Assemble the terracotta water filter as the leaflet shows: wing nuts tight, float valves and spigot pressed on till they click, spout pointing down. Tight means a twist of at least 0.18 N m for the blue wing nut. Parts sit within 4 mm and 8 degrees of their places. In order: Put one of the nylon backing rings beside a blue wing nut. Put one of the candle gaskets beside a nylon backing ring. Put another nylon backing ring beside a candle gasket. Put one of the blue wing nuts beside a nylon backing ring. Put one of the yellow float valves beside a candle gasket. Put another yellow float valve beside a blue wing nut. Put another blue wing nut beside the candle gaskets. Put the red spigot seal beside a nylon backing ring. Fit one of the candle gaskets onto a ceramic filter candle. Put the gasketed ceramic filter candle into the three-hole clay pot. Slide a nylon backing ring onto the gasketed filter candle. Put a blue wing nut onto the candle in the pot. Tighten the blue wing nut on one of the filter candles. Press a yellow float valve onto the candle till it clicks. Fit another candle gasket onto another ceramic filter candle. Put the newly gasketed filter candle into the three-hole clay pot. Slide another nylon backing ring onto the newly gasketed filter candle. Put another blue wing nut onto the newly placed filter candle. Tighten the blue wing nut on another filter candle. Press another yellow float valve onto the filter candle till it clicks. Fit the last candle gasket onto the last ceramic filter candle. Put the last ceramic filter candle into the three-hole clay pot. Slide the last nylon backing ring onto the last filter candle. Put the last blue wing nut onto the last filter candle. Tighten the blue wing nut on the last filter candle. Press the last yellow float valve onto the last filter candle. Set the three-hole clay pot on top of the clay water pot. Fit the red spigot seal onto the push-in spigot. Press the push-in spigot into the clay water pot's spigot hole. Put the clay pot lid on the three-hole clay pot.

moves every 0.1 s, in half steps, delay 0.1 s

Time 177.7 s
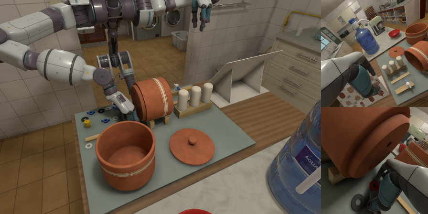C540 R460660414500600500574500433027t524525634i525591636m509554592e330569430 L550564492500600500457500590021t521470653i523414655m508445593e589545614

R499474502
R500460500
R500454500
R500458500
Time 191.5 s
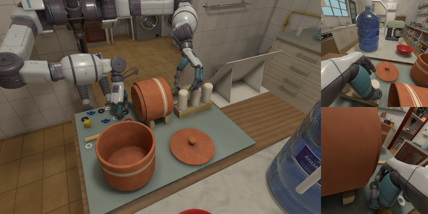C540 R454661431517599497480500402016t524532634i526581636m509554592e346590415 L530613430467584457421500562063t521484654i530400655m506400655e536559585

Rt500502498i500497498m500500498
Rm500499496
R502502501t500504499i500496499
Rm500500496
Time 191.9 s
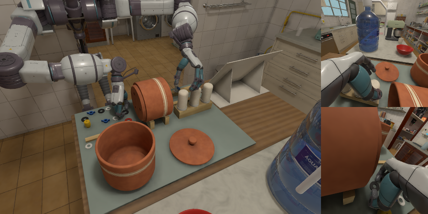C540 R454661431517599497480500402015t524532633i526581635m509554590e346590415 L530613430467584457421500562063t521484654i530400655m506400655e536559585

R500502500m500500496
Rm500500496
hold
Ri501496499m500500496
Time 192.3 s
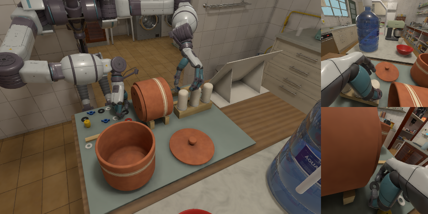C540 R454661431517598497480500402015t524532634i526581635m509554585e346590415 L530613430467584457421500562063t521484654i530400655m506400655e536559585

hold
hold
Rm500501498 L499518497
L499536497
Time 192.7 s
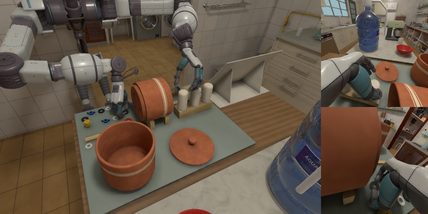C540 R454661431517598497480500402015t524532634i526581635m509554582e346590415 L530613430467584457421500562063t521484654i530400655m506400655e536559585

L499546497
L501544498
L501538498
L500534500
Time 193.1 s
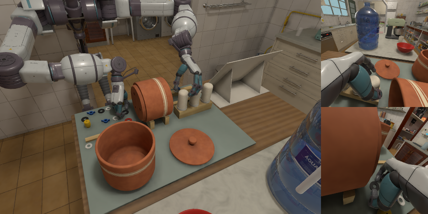C540 R454661431517599497480500402015t524532634i526581635m509555580e346590415 L530622429467584457421500562063t522484654i530400655m506400655e537561584

L500520500
hold
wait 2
Lt500496500i500504500m500504500
Lt500493500i500507500m500507500
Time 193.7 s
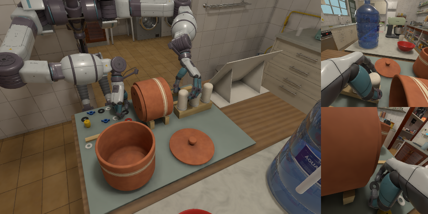C540 R454661431517598497480500402015t524532634i526581635m509555580e346590415 L530625430467584457421500562063t522484654i530400655m506400655e537562583

Lt500490500i500510500m500510500
Lt500489500i500511500m500511500
Lt500498500i500502500m500501500
Lt501489498i500505499m500502499
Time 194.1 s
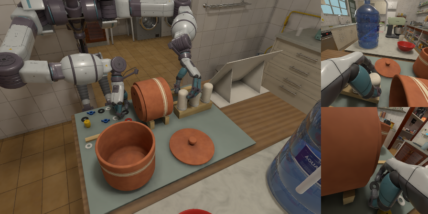C540 R454661431517599497480500402015t524532634i526581635m509555580e346590415 L530625430467584457421500562046t522475654i530409655m506409655e537562583

L500502500t502476494i500512497m500505497
Lt502469491i500519495m500510496
Lt502472492
Lt502469491i499523495m500514497
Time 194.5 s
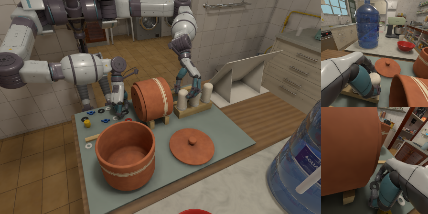C540 R454661431517599497480500402015t524532634i526581635m509555580e346590415 L529626430467584457421500562042t522472653i530410654m506409654e537562583

hold
hold
Li500522494
R500498500 L500490500t503471492i500520495m501512497
R500488500 L500468500t502473492i500518495m501511497
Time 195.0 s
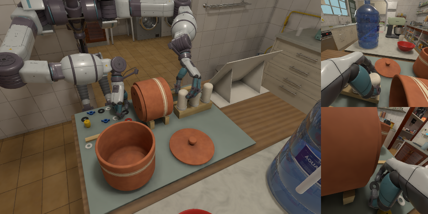C540 R454661431517599497480500402015t524532634i526581635m509555580e346590415 L530625430467584457421500562041t521472653i530411655m505410654e537562583

R500470500 L500446500t502474493
R498450499 L500436500t502475493i500517496m501510497e499478506
R492438498503502493500 L501432503501498503500i500516496
R481430498511502481500e445478485 L504426502503494508500
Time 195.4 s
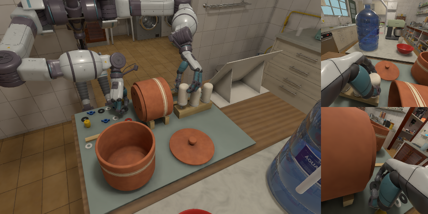C540 R454653431517598497480501402015t524532634i526581636m509555580e345588415 L530615429467584457421500562042t521473653i530412654m506410655e537560584

R474432494519502474500e419488484 L509436504507490519500t502473493
R477432487523504471500e413494488 L513452506510484527500t502472493i499517496m500511497
R490436484523504469500e421502494 L519466507511482532500
R501440485523506469500e433506497 L523476508511480532500
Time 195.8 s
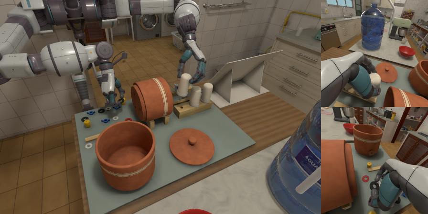C540 R450639430535593509479517404015t524532634i526581636m509555580e332585412 L531603431459581458417486554042t521473653i530412654m506410655e536557584

R510438483525506470500e445508500 L524476509511480532500
R518436482525508470500e457506502 L522474510511480532500
R523436480525508470500e465508503 L520474509512480535500
R527438480525508470500e474512503 L518476509513478533500
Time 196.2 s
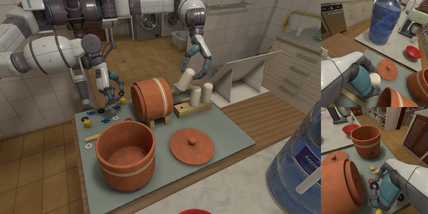C540 R454626427554581521479538410015t524532634i526581636m509555580e320586412 L535598433447573457416462540042t521473653i530411654m506410655e536555583

R530438479525510470500e480514504 L518476509511478532500
R532442480527510471500e488516503 L518480509511480532500
R536442480525510470500e492516503 L518478509511480534500
R538446480525510470500 L515480510511480532500
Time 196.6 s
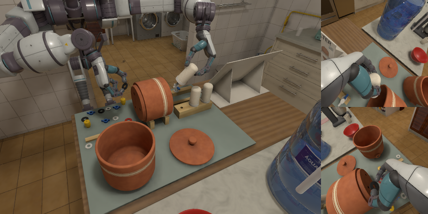C540 R461613423571563531483557420015t524532634i526581636m509555580e317588412 L539593434437562453423440524042t521473653i530411654m506410655e536553581

R537448482525510470500 L512480508511478532500
R536450484527510471500 L508482506511478532500
R537456487526510473500 L506488505511478532500e500492491
R540460486526510473500 L502490505511480532500e500492491
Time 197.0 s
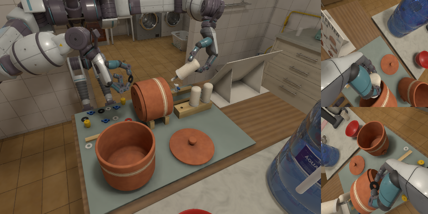C540 R469601420584542535491574433015t524532634i526581636m509555580e317593413 L541589435432551447437423507042t521473653i530411654m506410655e536553579

R541466488525510470500 L498492504509478533500e500496496
R540476490527510471500 L492498503509478533500
R537480496527510471500 L488500501510476531500
R537490497526510473500 L485502499510476531500
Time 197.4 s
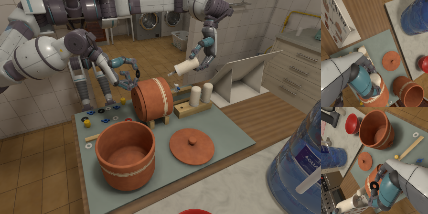C540 R478594418592518534502586448015t524532634i526581636m509555580e320600416 L540587436431538439456410493042t521473653i530411654m506410655e536552579

R539498501525510474500 L481506498510476531500
R543502507523510475500e524548520 L479508497510478531500
R542506513518508482500 L477510498510476531500
R541504517 L475512497510476531500
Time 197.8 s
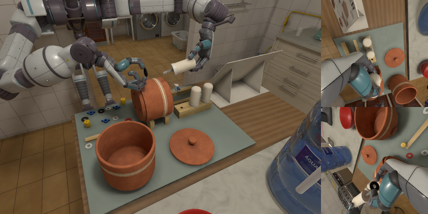C540 R487592418596497529514592463015t524533634i526581636m509555580e325610419 L536588435435528429479404481042t521473653i530411654m506410655e536554579

R531500515502502496500 L472510498508476530500
L473512496508476530500
L477512498508480526500
L481508498506486520500
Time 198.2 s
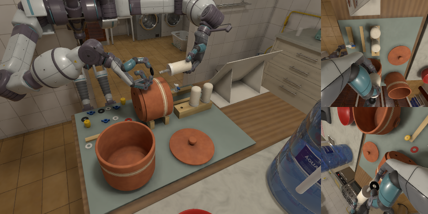C540 R492592420596494528516592465015t524532634i526581636m509555580e330613421 L531590433443520420504404473042t521473653i530411654m506410655e537556581

L487502498503492512500
hold
L500500500
hold
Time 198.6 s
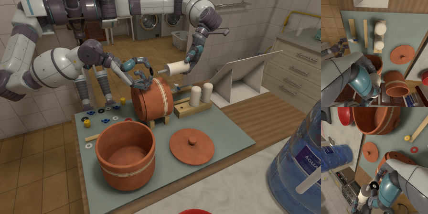C540 R492592420596493528517592465015t524532634i526581636m509555580e330613421 L529591433446517417513405472042t521473653i530411654m506410655e537557582

hold
R503500499
R506500496
R511502496500498500500
R511502496
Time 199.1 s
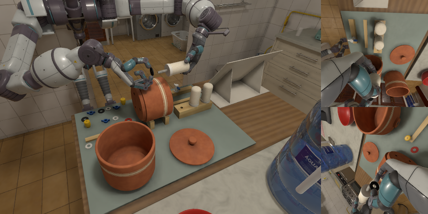C540 R492592420596494528516592465015t524532634i526581636m509555580e331613421 L529591433446517418512405472042t521473653i530411654m506410655e537557582

R511500496
R509500495
R509500495500498500500
R510502498
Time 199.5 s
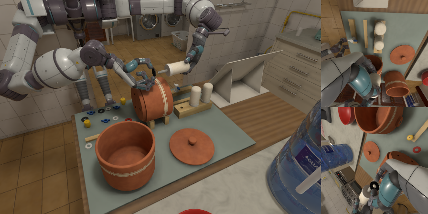C540 R495592419596494529517592465015t524532634i526581636m509555580e333612421 L529591433446517418512405472042t521473653i530411654m506410655e537557582

R510500498
R511502496
R509500495
R507500499
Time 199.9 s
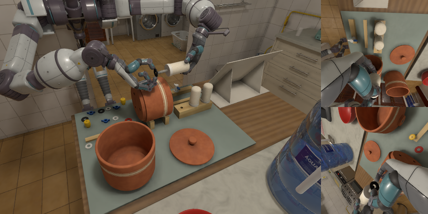C540 R497593418595493530517592465015t524532634i526581636m509555580e334612421 L529591433446517418512405472042t521473653i530411654m506410655e537557582

R505500503500498500500
R506500505
R506500505
R507500503 Lt503473493
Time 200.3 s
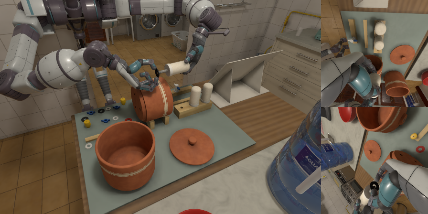C540 R498593418595493531517592465015t524532634i526581636m509555580e336612421 L529591433446517418512405472042t521473653i530411654m506410655e537557582

R507500503e505496498
R509500504e505494498
R509500504
R511498505
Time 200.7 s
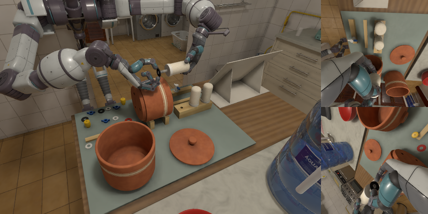C540 R500593419595493531517592465015t524532634i526581636m509555580e337611421 L529591433446517418512405472042t522473653i530411654m506410655e537557582

R511498505
R511498505
R511500505
R510500507
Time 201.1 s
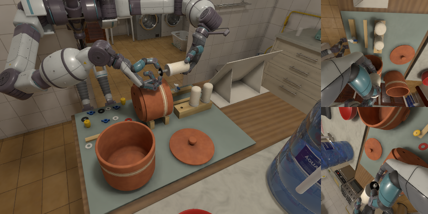C540 R502592420595494531517592465015t524532634i526581636m509555580e339611421 L529591433446517418512405472042t522473653i530411654m506410655e537557582

R510500507
R510498507
R511498505
hold
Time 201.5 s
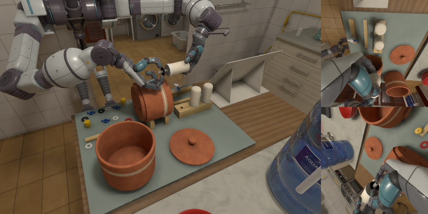C540 R504593422595494531517592465015t524532634i526581636m509555580e342611422 L529591433446517418512405472042t522473653i530411654m506410655e537557582

hold
hold
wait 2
Rt500501499i500497499
Rt499500500i500499500
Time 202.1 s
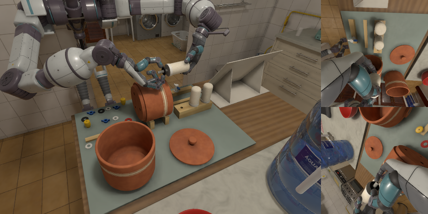C540 R505592422595494531517592465015t524533634i526581636m509555580e342611422 L529591433446517418512405472042t522473653i530411654m506410655e537557582

Rt500499500i500501500
hold
Rt500498500i500502500
Rt500497500i499505500m500499504
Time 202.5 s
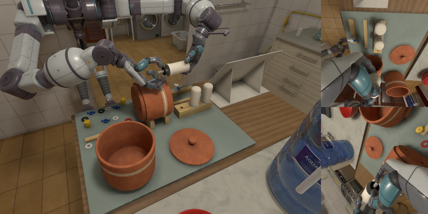C540 R505592422595494531517592465016t524532634i526582636m509555580e342611422 L529591433446517418512405472042t522473653i530411654m506410655e537557582

Rt500494500i499507499m500500507
Rt500496499m500500508
Rm500500507
Rm500500505
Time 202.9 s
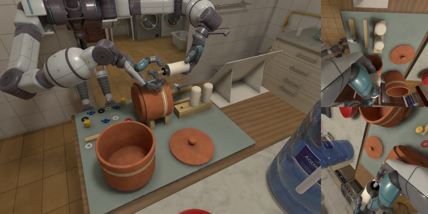C540 R505592422595494531517592465024t524527634i525588635m509554587e342611422 L529591433446517418512405472042t522473653i530411654m506410655e537557582

Rm500500504
hold
hold
hold
R491500496
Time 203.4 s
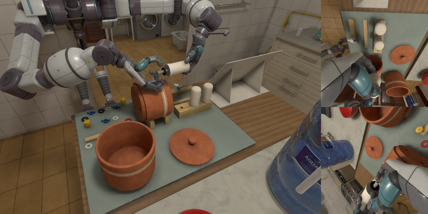C540 R505592422595494531517592465025t524526633i525589635m509554593e342611422 L529591433446517418512405472042t522473653i530411654m506410655e537557582

R473502487
R456502477498498499500e453498491
R444502469491492500500t500502500i500498500m500500498
R443500466484486501500t500501500i500499500m500500501 L506506505
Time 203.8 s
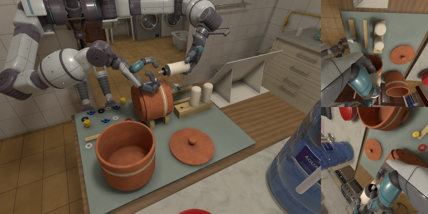C540 R499593419595494531518592465025t524526633i525589635m509554593e338611421 L529591433446517418512405472042t522473653i530411654m506410655e537557582

R455500468475478501500i500499500m499500500 L520518518
R466502473471474502500t500503500i500497500m500500498 L536530531503500499500e499502521
R471506473469472501500t500501500i500500501m500500501 L546536537e499502521
R469508477471472502500m500500501 L546540537504500497500
